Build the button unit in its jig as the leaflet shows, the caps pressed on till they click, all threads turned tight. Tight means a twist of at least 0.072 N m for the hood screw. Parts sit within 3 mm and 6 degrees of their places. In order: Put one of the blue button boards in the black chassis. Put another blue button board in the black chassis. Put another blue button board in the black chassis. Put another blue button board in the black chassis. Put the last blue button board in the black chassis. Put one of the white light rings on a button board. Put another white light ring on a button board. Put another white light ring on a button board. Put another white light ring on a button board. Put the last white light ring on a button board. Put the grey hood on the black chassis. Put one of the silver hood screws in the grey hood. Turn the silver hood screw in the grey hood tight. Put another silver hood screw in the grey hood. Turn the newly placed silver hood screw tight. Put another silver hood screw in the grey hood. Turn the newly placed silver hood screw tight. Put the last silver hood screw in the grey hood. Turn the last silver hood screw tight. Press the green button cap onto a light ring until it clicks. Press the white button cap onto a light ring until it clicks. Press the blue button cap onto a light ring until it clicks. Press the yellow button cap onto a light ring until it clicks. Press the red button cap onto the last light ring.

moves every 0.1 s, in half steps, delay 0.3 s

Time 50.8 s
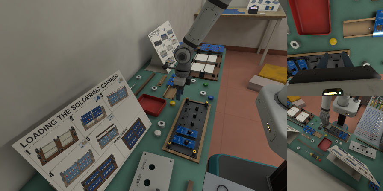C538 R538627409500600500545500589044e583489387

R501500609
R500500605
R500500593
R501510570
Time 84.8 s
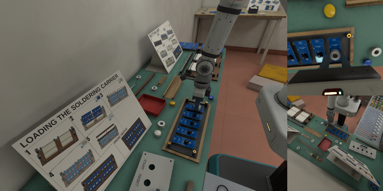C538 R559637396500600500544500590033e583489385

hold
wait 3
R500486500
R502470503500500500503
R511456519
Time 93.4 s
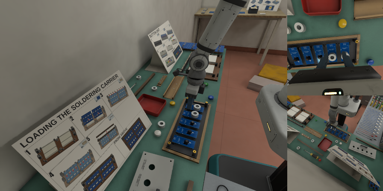C538 R547627392498600501545500589046e586484379

R441500586505502507500
R441500586505504507500
R439498587505504507500
R439498587505502507500
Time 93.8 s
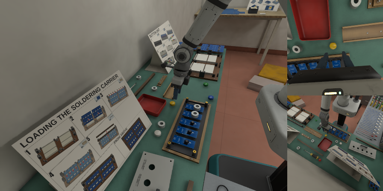C538 R533627411494600503546500589046e582490388

R439500587505502507500
R439500584505502507500
R439498584503502508500
R439498587503502508500
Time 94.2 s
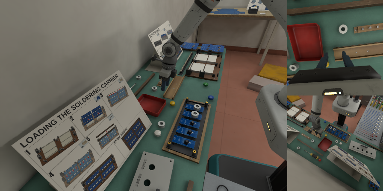C538 R520627430489599506548500588046e578497397

R439498587505502507500
R439500587506504508500
R441500586506504508500
R441498586505502507500
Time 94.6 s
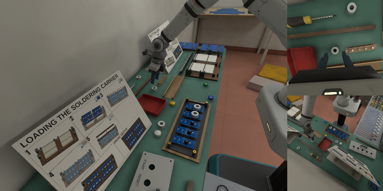C538 R506627449485599508550501587046e574508406

R439498584505502507500
R443500579505502507500
R451502569503502505500
R465512551503502505500
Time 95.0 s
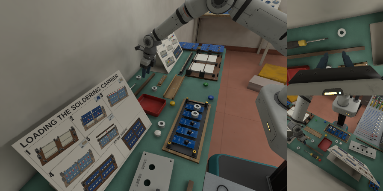C538 R493627468481597511551500586046e569522414

R477524533
R487524516
R495520503
R500508500
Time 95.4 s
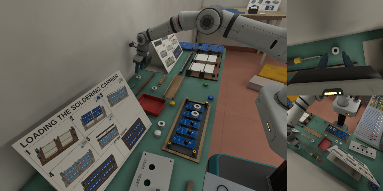C538 R483628483478596514553500585046e565541420

R500502500
R500500500
hold
hold
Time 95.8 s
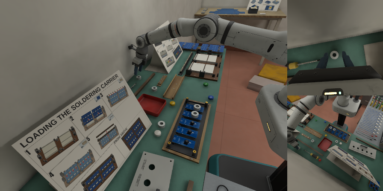C538 R481632485477596514553500585046e564548422

hold
hold
R502510496
R503522490
